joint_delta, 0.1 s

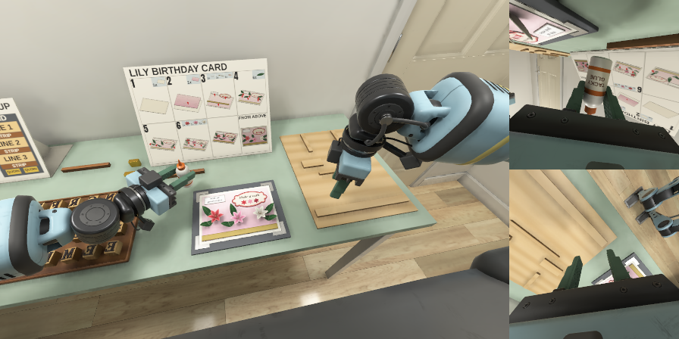R joints 111 58 -79 123 -91 96 5, 430 -255 114, 0 0 -100, -86 51 0, 46. L joints 112 53 -114 118 146 26 107, 557 111 90, 70 -67 -25, 71 69 13, 33. Torso joints 386. Base. Head -10 49. Camera 199 -14 479, 64 -12 -76, -18 -98 0

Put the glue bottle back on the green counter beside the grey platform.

L471444519468556551532491 B500500500 E501500
